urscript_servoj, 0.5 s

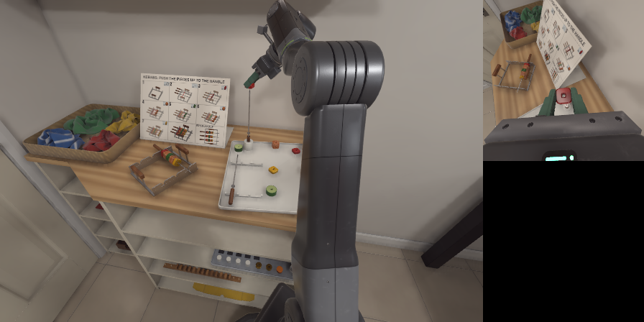R joints -43 37 37 34 80 126, 504 517 419, -10 66 -74, 99 15 0, 29. Torso joints 380. Base. Head 40 39. Camera -103 57 673, 60 49 -63, 64 -77 0
servoj([-0.7582, 0.6490, 0.6511, 0.5966, 1.3985, 2.2055])
rq_move(189)
set_torso([0.380])
set_base([0.000, 0.000, 0.0000])
set_head([0.6906, 0.6812])

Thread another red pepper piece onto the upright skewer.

servoj([-0.7588, 0.6500, 0.7173, 0.6042, 1.3430, 2.1669])
rq_move(212)
set_base([0.000, 0.000, -0.0004])
set_head([0.6894, 0.6813])
